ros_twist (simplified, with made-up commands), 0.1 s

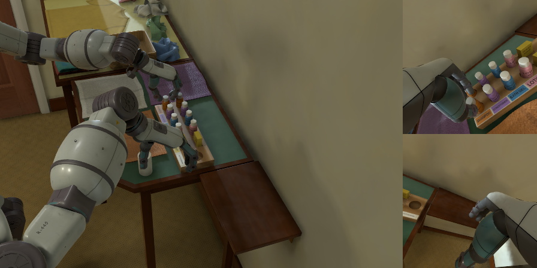R 597 -299 229, 0 0 -100, 96 -27 0, 103, tips 22 -4 153, 30 119 155, 6 120 154. L 724 158 93, 7 3 -100, -99 11 -7, 26, tips 21 -34 153, 30 -81 154, 6 -81 154. Base. Camera 379 -1128 1134, 26 68 -68, 94 -33 3

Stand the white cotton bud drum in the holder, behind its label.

right_twist: {linear: {x: -0.016, y: 0.080, z: -0.028}, angular: {x: -0.03, y: -0.07, z: 0.15}}
right_gripper: {position: 0.085}
right_thumb: {thumb_x: 0.000, thumb_y: 0.036, thumb_z: 0.001}
right_index: {index_x: 0.000, index_y: -0.031, index_z: -0.001}
right_middle: {middle_x: 0.000, middle_y: -0.035, middle_z: 0.000}
left_twist: {linear: {x: -0.009, y: 0.004, z: 0.057}, angular: {x: 0.00, y: 0.00, z: 0.00}}
left_gripper: {position: 0.027}
left_thumb: {thumb_x: 0.000, thumb_y: 0.000, thumb_z: 0.000}
left_index: {index_x: 0.000, index_y: 0.000, index_z: 0.000}
left_middle: {middle_x: 0.000, middle_y: 0.000, middle_z: 0.000}
cmd_vel: {linear: {x: 0.000, y: 0.000}, angular: {z: 0.00}}
